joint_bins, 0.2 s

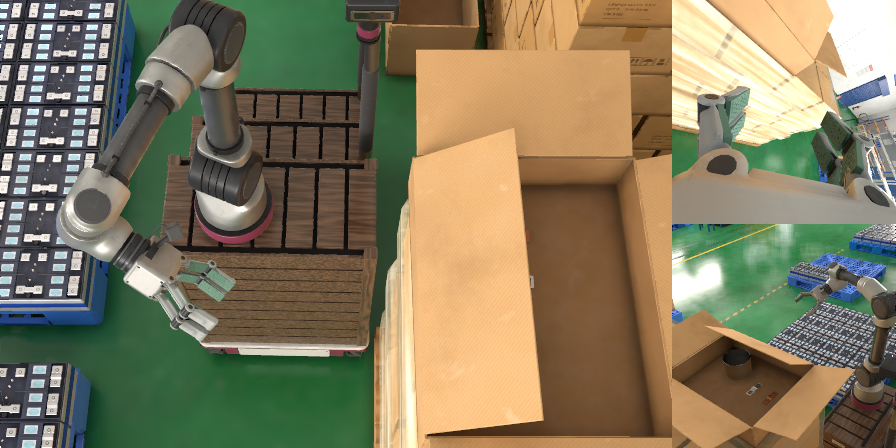R joints 22 -11 102 65 85 55, 664 -36 1337, 42 81 -42, 83 -16 53, 90. Camera 1107 166 2652, -41 -1 -91, -2 100 0

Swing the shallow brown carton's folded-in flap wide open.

90 101 140 111 86 148 205
